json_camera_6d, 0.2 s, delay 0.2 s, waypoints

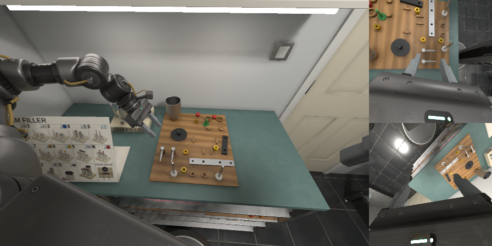R 249 68 151, -10 56 82, -83 -51 24, 110. L -120 25 579, 53 67 51, -25 70 -67, 49. Base. Head 21 46. Camera 644, 0 -69 -72
{"right": {"position": [0.249, 0.068, 0.151], "rotation": [-0.553, 0.653, -0.517, -0.826, -0.509, 0.242], "gripper": 0.110}, "left": {"position": [-0.120, 0.025, 0.579], "rotation": [0.808, -0.227, -0.544, -0.251, 0.703, -0.665], "gripper": 0.049}, "base": [0.000, 0.000, 0.000], "head": [0.371, 0.808]}

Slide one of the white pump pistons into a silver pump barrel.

{"right": {"position": [0.249, 0.068, 0.151], "rotation": [-0.549, 0.656, -0.519, -0.829, -0.504, 0.240], "gripper": 0.110}, "left": {"position": [-0.064, 0.102, 0.541], "rotation": [0.678, -0.148, -0.720, -0.497, 0.629, -0.597], "gripper": 0.049}, "base": [0.000, 0.000, 0.000], "head": [0.369, 0.807]}
